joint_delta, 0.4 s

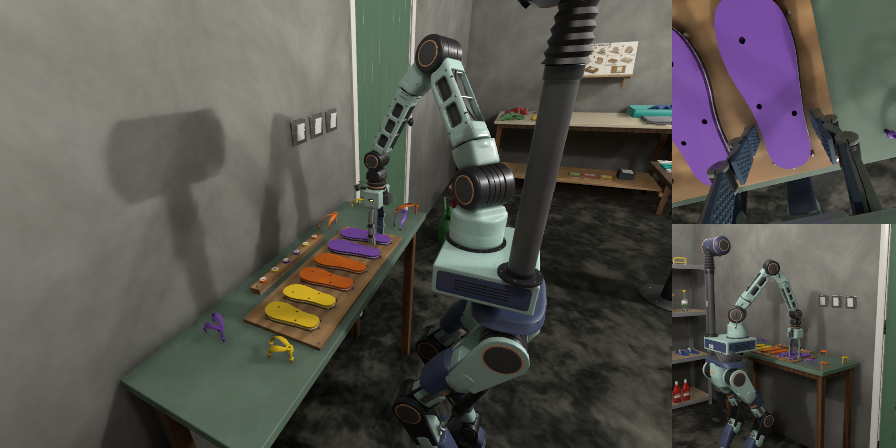R joints 45 31 21 125 -22 27 -6, 378 -170 23, 1 1 -100, -2 -100 -1, 67. Torso joints 346. Base. Camera -40 858 612, 44 -78 -44, -88 -47 -6

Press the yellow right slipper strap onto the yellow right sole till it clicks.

R514464496455571574555467 B500500500
